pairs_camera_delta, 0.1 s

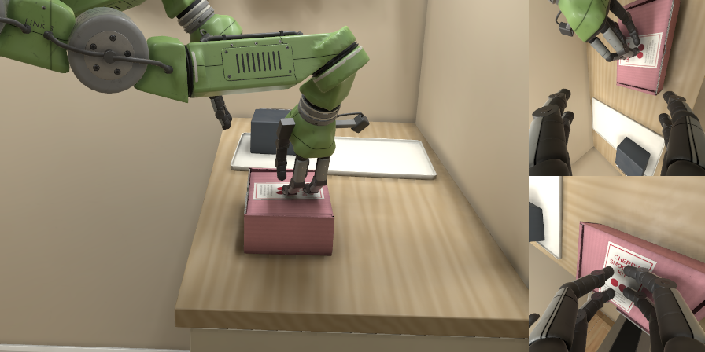R 50 3 1162, -19 65 73, 26 75 -60, 13, tips 18 -11 146, 18 18 149, -18 17 148, -18 -11 146. L -10 -142 1209, 62 74 25, -78 58 22, 126, tips 19 74 147, 18 -74 147, -18 -74 147, -18 74 147. Base. Camera 481, 3 -94 -34

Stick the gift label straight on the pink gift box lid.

R: position x=-1 y=+9 z=+3 rotation rx=+0.1 ry=+1.3 rz=+0.3 grip=-5 thumb thumb_x=+0 thumb_y=+0 thumb_z=+0 index index_x=+0 index_y=-6 index_z=-2 middle middle_x=+0 middle_y=-5 middle_z=-2 ring ring_x=+0 ring_y=+0 ring_z=+0 | L: position x=-1 y=+0 z=+0 rotation rx=+0.1 ry=-0.1 rz=+0.0 thumb thumb_x=+0 thumb_y=+0 thumb_z=+0 ring ring_x=+0 ring_y=+0 ring_z=+0 | base forward=+0 left=+0 turn_left=+0.0
